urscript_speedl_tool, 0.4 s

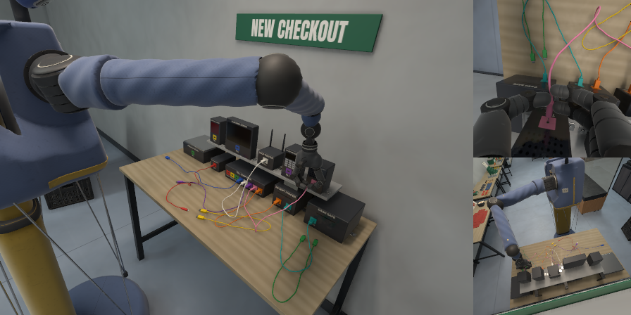R 341 579 904, 12 99 -5, -73 12 67, 0, tips 0 -13 158, 15 6 159, -15 12 160. Base. Camera 787, 3 45 89, 100 -6 0

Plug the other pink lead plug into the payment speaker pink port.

speedl(in_tool([-0.014, 0.000, 0.008, 0.00, 0.00, 0.00]), a=5)
rq_move(255)
set_thumb([0.000, 0.000, 0.000])
set_index([0.000, 0.000, 0.000])
set_middle([0.000, 0.000, 0.000])
set_base([0.000, 0.000, 0.000])
